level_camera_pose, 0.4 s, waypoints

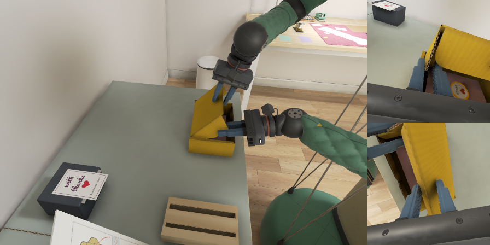R 127 424 608, -26 97 3, -96 -26 14, 27. L 127 476 516, -97 24 9, 8 -6 100, 15. Base. Camera 1328, 1 65 76, 100 -2 0
R532606402474597503404474514027 L532619379403524509508494600015 B500500500

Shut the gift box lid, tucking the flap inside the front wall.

R532607402474597503404474514027 L538617378404524510509494599015
